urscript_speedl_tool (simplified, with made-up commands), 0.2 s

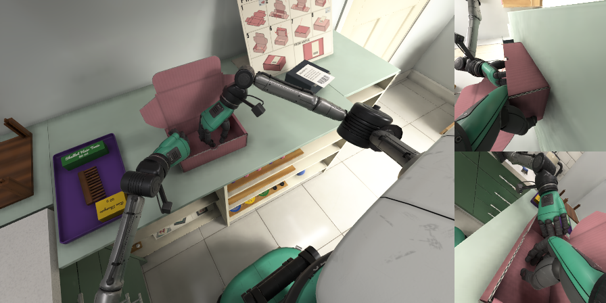R -49 547 408, 0 100 -1, -88 -1 -47, 15, tips 19 32 124, 21 62 125, 4 62 125, -12 63 122, -27 65 110. L -184 533 382, -42 55 72, -86 0 -50, 6, tips 14 -37 124, 21 -58 125, 4 -59 125, -13 -60 122, -27 -55 109. Base. Camera 1464, -2 83 56, 100 3 0

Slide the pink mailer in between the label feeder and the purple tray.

right: speedl(in_tool([0.000, 0.000, 0.000, 0.00, 0.00, 0.00]), a=5)
right: rq_move(213)
right: set_thumb([-0.007, -0.001, 0.000])
right: set_index([0.000, 0.000, 0.000])
right: set_middle([0.000, 0.000, 0.000])
right: set_ring([0.000, 0.000, 0.000])
right: set_little([0.000, 0.000, 0.000])
left: speedl(in_tool([0.000, 0.000, 0.000, 0.00, 0.00, 0.00]), a=5)
left: rq_move(255)
left: set_thumb([0.000, 0.000, 0.000])
left: set_index([0.000, 0.000, 0.000])
left: set_middle([0.000, 0.000, 0.000])
left: set_ring([0.000, 0.000, 0.000])
left: set_little([0.000, 0.000, 0.000])
set_base([0.101, 0.059, -0.10])
